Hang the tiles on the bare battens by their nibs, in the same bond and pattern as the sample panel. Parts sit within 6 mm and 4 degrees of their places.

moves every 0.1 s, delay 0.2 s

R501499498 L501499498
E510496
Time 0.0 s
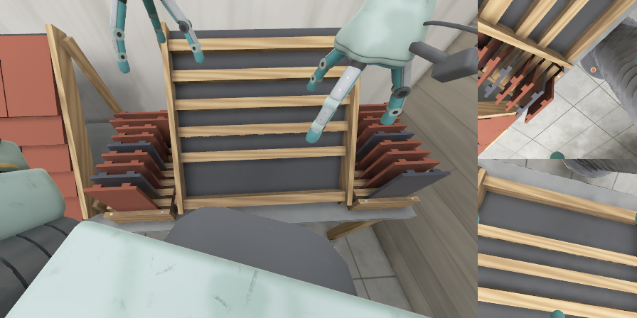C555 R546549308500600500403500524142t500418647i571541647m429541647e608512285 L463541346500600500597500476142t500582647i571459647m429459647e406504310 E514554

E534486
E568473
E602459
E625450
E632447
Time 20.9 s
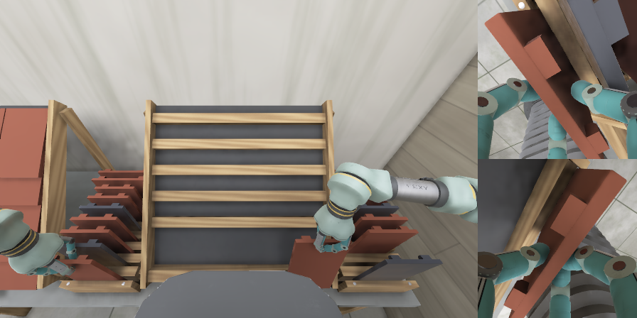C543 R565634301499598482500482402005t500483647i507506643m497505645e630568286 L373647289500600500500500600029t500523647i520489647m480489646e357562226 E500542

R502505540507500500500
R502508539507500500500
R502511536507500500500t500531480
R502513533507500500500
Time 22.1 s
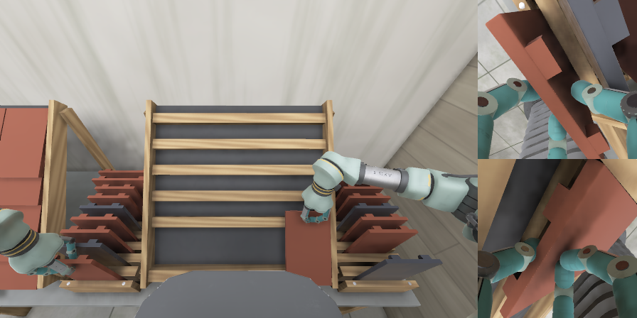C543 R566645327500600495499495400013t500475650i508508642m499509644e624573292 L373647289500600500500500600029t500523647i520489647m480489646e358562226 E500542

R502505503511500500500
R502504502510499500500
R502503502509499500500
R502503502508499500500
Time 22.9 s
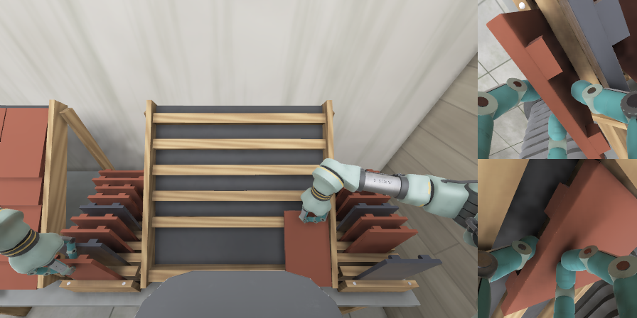C543 R566648329500600504499504400016t500473650i508509643m499510644e625574291 L373647290500600500500500600030t500523647i520489647m480489646e358562226 E500542

hold
R502503502t500537479i477483482m524481477 Lt500495500i495503500m504502500
Rt500522488i491491494m508491491
Rt500505495i509502502m488503501 Lt500495500i495503500m504502500
Rt500498497i516506505m480507503 Lt500495500i495503500m504502500
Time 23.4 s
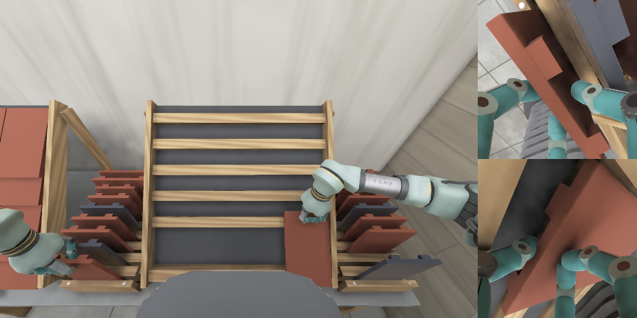C543 R566648329500600504500504400016t500473650i508509643m499511644e625575291 L373647290500600500500500600028t500522647i519489647m481489646e358562226 E500542

Rt500497497i519507505m480506503 Lt500497500i495503500m504502500
R501501502502500501500t500495499i517505504m482501503 Lt500500499i494503499m504502500
Rt500494499i513501502m492498501 Lt500501499i494504499m499500500
Rt500493500i502498500m498497500 Li494504499m499500500
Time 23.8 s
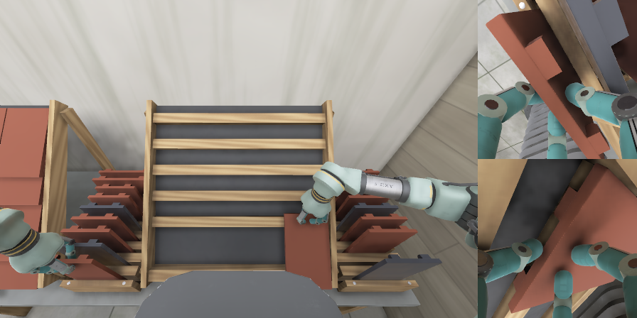C543 R566649330500600508500508400032t500476646i519515646m482516646e626575290 L373647290500600500500500600017t500517647i514492648m486491647e358562227 E500542

Rt500491501i497497500 Li494504499
Ri495498499 Li494504499
Rt500490502 Lt500494498i492506495m507504497
Rt500490502 Lt500483492i480513485m520512488
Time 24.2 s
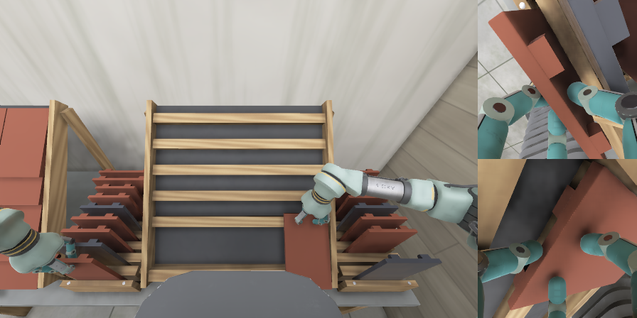C543 R566649330499600510500510400039t500476644i527515647m475514647e626575290 L373647290500600500500500600015t500519647i508494648m486492647e358562227 E500542

Rt500489503 Lt500474485i471518473m529517477
Rt500489503 Lt500472483i471520471m527516477
R502499502t500489503 L502497500m526516478
R502497502t500489502 L502495500m526517477
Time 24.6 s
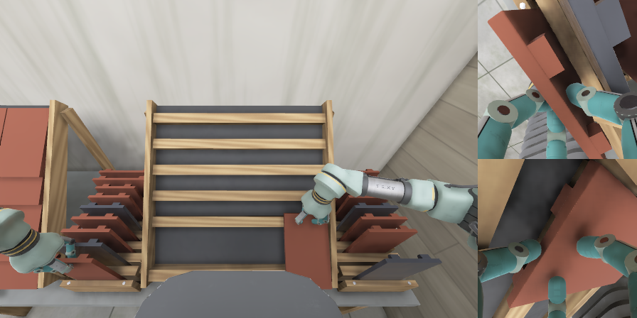C543 R566649330499600510500510400039t500474645i525514646m475514646e626575290 L373647290500600500500500600005t500517646i504495645m493495644e358562227 E500542

R502493501 L502491500
R502487499t500490502 L502486500
R503481496 L501480500
R506476493 L501473500
R511473489t500497501 L501467499
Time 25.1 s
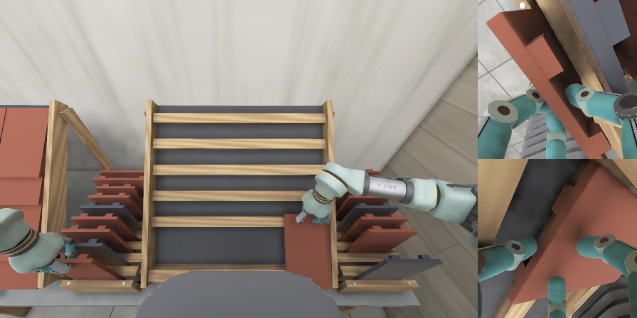C543 R567646329499600510500510400043t500468647i525514646m475514646e627574288 L373646289500600499500501600005t500517646i503495645m493495644e358562225 E500542

R517473486498500500500t500505499 L502461498
R525475486t500508498 L502451498
R532479487t500507498 L502445498
R538483488498500500500 L501440499i472521472
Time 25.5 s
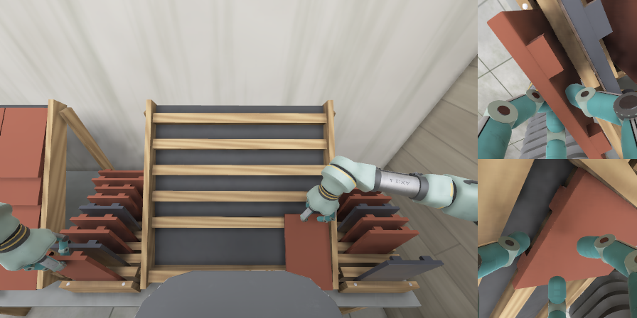C543 R570639326499600509500509400044t500466648i525514646m475514646e631569284 L373637289500600499500501600005t500517646i503495645m493495644e359561221 E500542

R542486489t500502500 L502438499e500498499
R544488490498500500500 L503438499
R545489490 L506439499
R545490490498500500500 L512443499
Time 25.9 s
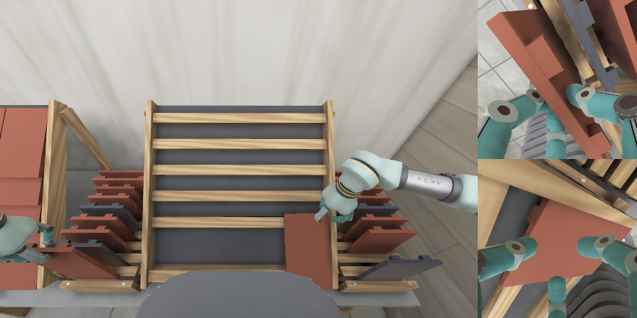C543 R581633323499600507500507400041t500471646i525514646m475514646e638565275 L373621289500600500500500600005t500517646i503495645m493495644e358561220 E500542

R545491489 L520449498499500500500
R545493489 L529458497498500500500t500473483i473521473m526516477
R546495489499500500500 L537468496497500500500
R546497490499500500500 L546480496496500500500
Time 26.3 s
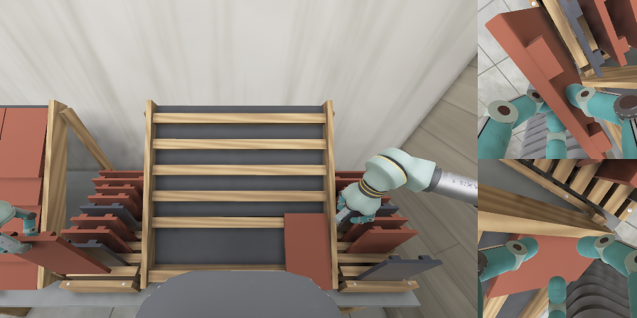C543 R592631321499600505500505400040t500472647i525514646m475514646e642563267 L376606289500600500500500600005t500517646i503495645m493495644e358559222 E500542

R546499490498500500500 L555491495496500500500
R546500490 L562501495495500500500
R546501490498500499500 L568509495495500500500
R546502489 L571514496494500500500
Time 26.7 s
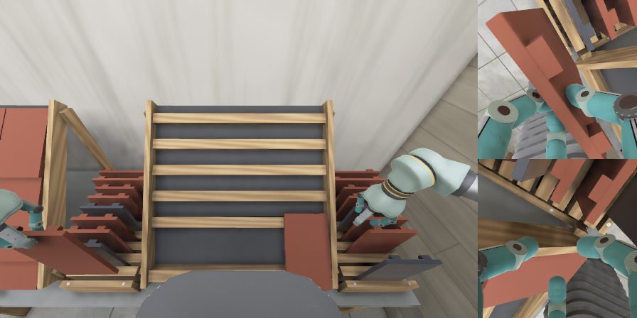C543 R608630317499600504500504400040t500472647i525514646m475514646e646560255 L390599288500600495500505600005t500517646i503495645m493495643e357556232 E500542

R545503489498500499500 L572516499495500500500e510488567
R542505490 L570518502495500500500e515489574
R538507491 L567521504495499499500e522493577
R532508492499500500500 L562525506494499499500e524500575
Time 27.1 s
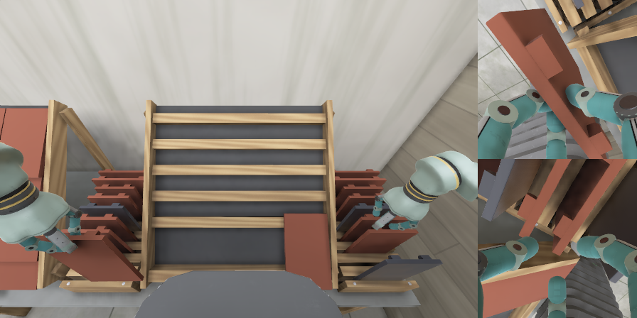C543 R622631315500600502500502400040t500472647i525514646m475514646e647559248 L411605287499599490501510599005t500517646i504495645m493495643e359553251 E500542

R525508493 L556529507494499499500e527506570
R517507495 L548529507495500499500
R509507496 L539529507496500499500
R504505498 L529526506497500499500
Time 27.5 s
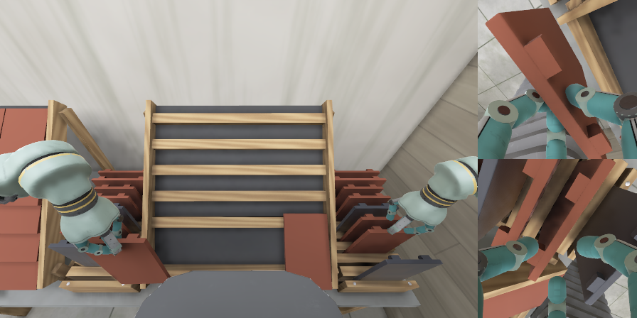C543 R631634312500600500500500400040t500472647i525514646m475514646e647559245 L430613289499599484500516599005t500517646i504495646m493495643e367554273 E500542

R501502498 L521523504497500499500
L513519502
L508513501
L503507500499500500500
